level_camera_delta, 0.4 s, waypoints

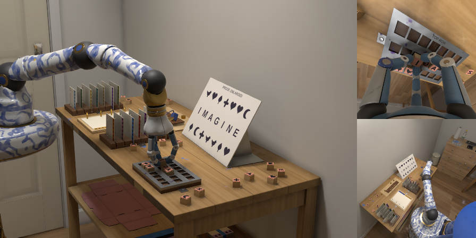R -54 632 1534, 8 100 -2, 44 -6 -90, 20, tips 0 -17 146, 17 9 146, -16 8 146. Base. Camera 679, 0 31 95, 100 0 0

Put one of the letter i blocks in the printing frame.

R500507500494498503485t500501500i488499495m514497494 B500500500
